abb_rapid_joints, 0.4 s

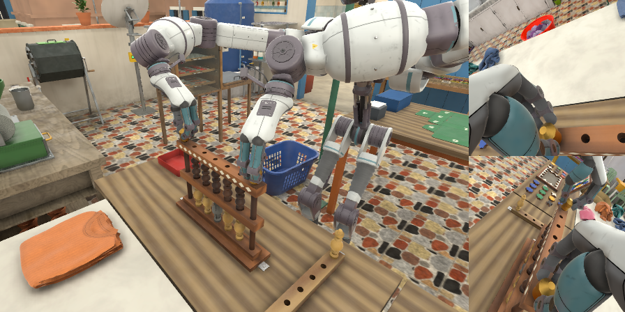R joints 129 50 -101 84 127 -65 -56, 788 -228 286, 1 0 -100, 14 99 0, 22, tips 21 36 153, 34 78 154, 9 78 154. L joints 140 30 -113 99 70 -74 93, 818 71 289, 0 -2 -100, -94 -34 1, 22, tips 22 -37 153, 34 -78 154, 8 -79 154. Torso joints 436. Base. Camera 1247 396 623, -65 -59 -49, -67 74 0
T_ROB_R: MoveAbsJ [128.6,49.9,-101.0,83.6,127.3,-65.3,-56.5], vmax, fine, tool0;
T_ROB_R: g_MoveTo 21.6;
T_ROB_R: Set_thumb [21.3,36.0,153.0];
T_ROB_R: Set_index [34.1,77.8,154.5];
T_ROB_R: Set_middle [8.6,78.3,153.9];
T_ROB_L: MoveAbsJ [139.9,30.1,-113.5,99.1,70.1,-73.8,93.3], vmax, fine, tool0;
T_ROB_L: g_MoveTo 21.6;
T_ROB_L: Set_thumb [21.7,-36.5,152.8];
T_ROB_L: Set_index [33.9,-78.1,154.2];
T_ROB_L: Set_middle [8.5,-78.8,154.2];
Set_torso [435.8];
Set_base [0.0,0.0,0.0];

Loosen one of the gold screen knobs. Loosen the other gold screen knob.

T_ROB_R: MoveAbsJ [124.9,37.4,-97.2,65.2,132.8,-97.6,-100.2], vmax, fine, tool0;
T_ROB_R: g_MoveTo 6.7;
T_ROB_R: Set_thumb [23.4,62.0,144.0];
T_ROB_R: Set_index [31.2,62.8,149.4];
T_ROB_R: Set_middle [7.8,65.2,148.8];
T_ROB_L: MoveAbsJ [138.0,18.4,-113.5,85.4,82.7,-99.6,129.2], vmax, fine, tool0;
T_ROB_L: g_MoveTo 6.7;
T_ROB_L: Set_thumb [24.0,-66.5,141.8];
T_ROB_L: Set_index [31.6,-65.1,150.0];
T_ROB_L: Set_middle [8.1,-66.0,149.0];
Set_base [0.0,0.1,0.0];
